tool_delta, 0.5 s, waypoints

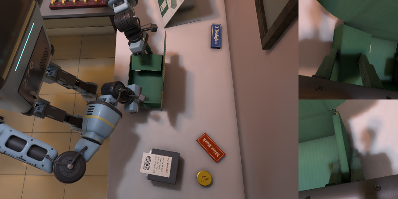R -93 978 286, 54 84 -4, -6 -1 -100, 9. L -81 926 493, 36 88 -30, -16 -26 -95, 43. Base. Camera 1005, -8 95 30, 100 9 0

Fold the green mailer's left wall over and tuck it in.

R496499505500500500497 L491490522533519504481 B500500500
